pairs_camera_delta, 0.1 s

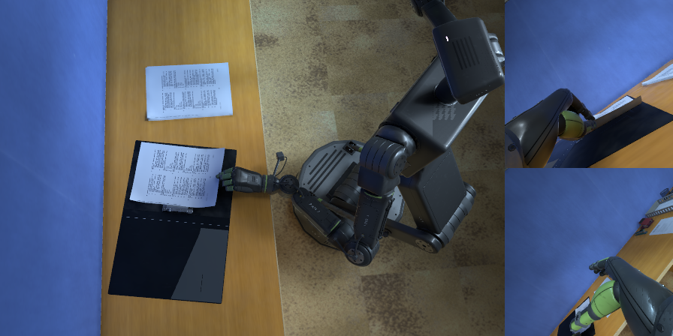R 261 -530 1139, -64 74 -18, -76 -62 17, 96, tips 15 -12 123, 21 106 124, 4 106 125, -13 107 122, -28 104 102. L -104 31 1370, -84 10 54, 54 32 78, 0, tips 15 -42 125, 18 -52 126, 6 -45 63, -10 -43 56, -22 -41 51. Camera 2112, 6 -31 -95

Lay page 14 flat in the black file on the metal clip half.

R: position x=+0 y=+0 z=+0 | L: position x=+8 y=+8 z=+19 rotation rx=+0.0 ry=+0.1 rz=+0.0 thumb thumb_x=+2 thumb_y=-17 thumb_z=-6 index index_x=+2 index_y=+16 index_z=-7 middle middle_x=+0 middle_y=+0 middle_z=+0 ring ring_x=+0 ring_y=+0 ring_z=+0 little little_x=+0 little_y=+0 little_z=+1
